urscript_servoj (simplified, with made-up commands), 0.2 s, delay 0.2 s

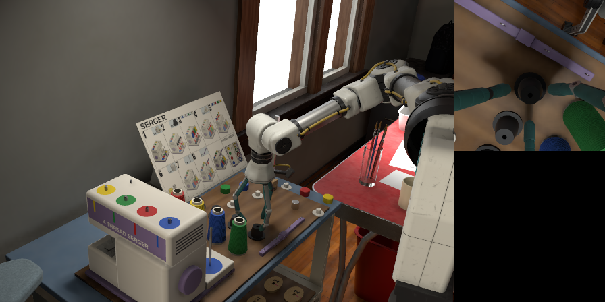R joints 71 72 -98 119 71 -70 -26, 448 -373 841, 0 0 -100, 24 97 0, 54, tips 0 -34 200, 29 17 200, -29 17 200. Torso joints 431. Base. Camera 67 786 1668, 35 -83 -44, -91 -41 4
servoj([1.2402, 1.2603, -1.7142, 2.0684, 1.2372, -1.2223, -0.4542])
rq_move(176)
set_thumb([0.000, -0.034, 0.200])
set_index([0.029, 0.017, 0.200])
set_middle([-0.029, 0.017, 0.200])
set_torso([0.431])
set_base([0.000, 0.000, 0.0000])

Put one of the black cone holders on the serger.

servoj([1.1775, 1.2331, -1.7355, 2.0240, 1.1823, -1.1567, -0.4439])
rq_move(210)
set_thumb([0.000, -0.023, 0.199])
set_index([0.020, 0.012, 0.199])
set_middle([-0.020, 0.012, 0.199])
set_base([0.000, 0.000, 0.0001])
